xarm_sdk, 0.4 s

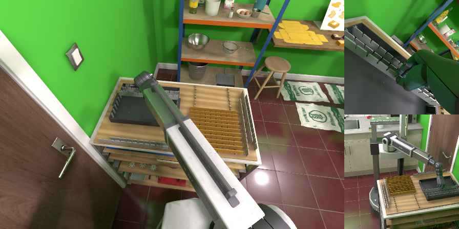R 673 441 954, -2 1 -100, 100 7 -1, 0, tips 15 41 122, 24 54 121, 6 54 123, -8 28 64, -17 31 56. Base. Head 10 53. Camera 26 186 1669, 59 11 -80, 18 -98 0
arm.set_servo_cartesian([673.0, 440.5, 954.3, -179.2, -0.5, 94.3])
arm.set_gripper_position(0)
arm.move_thumb(14.9, 41.4, 121.9)
arm.move_index(23.9, 53.7, 120.8)
arm.move_middle(5.9, 54.0, 122.7)
arm.move_ring(-8.0, 28.2, 64.5)
arm.move_little(-16.8, 30.9, 56.4)
base.move(0.0, 0.0, 0.0)
head.move(10.4, 53.5)

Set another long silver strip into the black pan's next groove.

arm.set_servo_cartesian([672.7, 439.4, 939.7, -179.4, -0.4, 94.3])
arm.move_thumb(17.2, 56.4, 115.2)
arm.move_index(22.1, 46.3, 118.0)
arm.move_middle(5.8, 47.3, 119.5)
arm.move_ring(-8.2, 28.4, 62.9)
arm.move_little(-16.4, 30.9, 57.9)
